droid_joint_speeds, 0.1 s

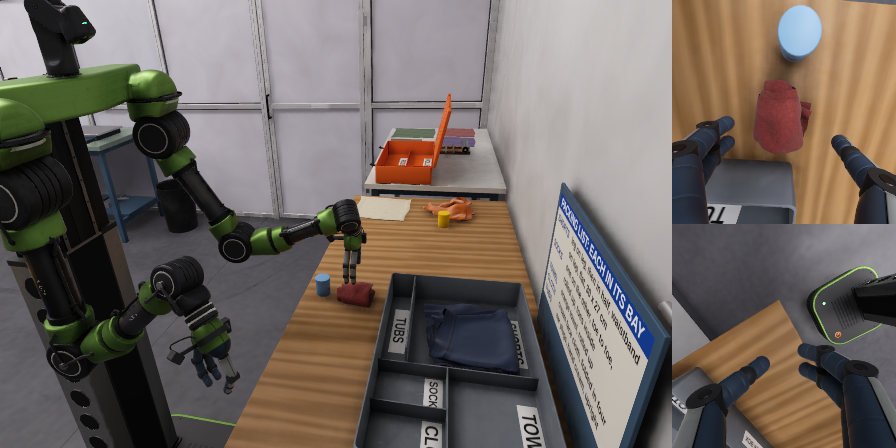R joints -4 -6 139 -18 -95 -160, 421 -234 192, 0 0 -100, -91 42 0, 30, tips 0 -24 145, 12 23 147, -12 23 146. L joints 9 20 90 -40 -99 -111, 576 373 112, 0 0 -100, 2 100 0, 106, tips 0 61 146, 12 -61 147, -12 -61 146. Torso joints 648. Base. Camera 839 -819 849, -23 88 -42, 97 24 -5

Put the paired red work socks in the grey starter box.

[0.00, 0.00, 0.00, 0.00, 0.00, 0.00, 0.76, 0.000, 0.000, 0.000, 0.000, 0.000, 0.000, 0.000, 0.000, 0.000, -0.01, 0.00, -0.04, 0.00, 0.03, 0.04, 0.16, 0.000, 0.000, 0.000, 0.000, -0.011, -0.003, 0.000, 0.000, 0.000, 0.000, 0.000, 0.000, 0.00]
